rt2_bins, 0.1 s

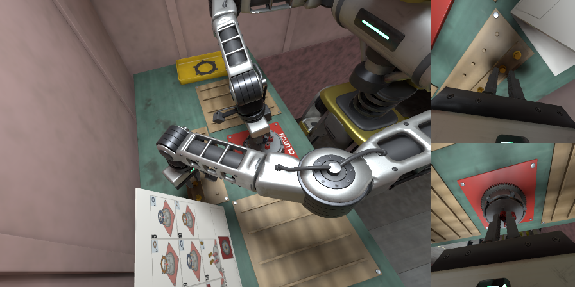R 338 4 99, -21 0 -98, 1 -100 0, 14. L 560 59 47, 0 0 -100, 86 51 0, 21. Base. Camera 505 312 599, -7 -54 -84, -96 26 -9

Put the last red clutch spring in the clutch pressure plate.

0 127 128 127 128 125 128 238 128 128 128 128 128 128 207 128 128 128
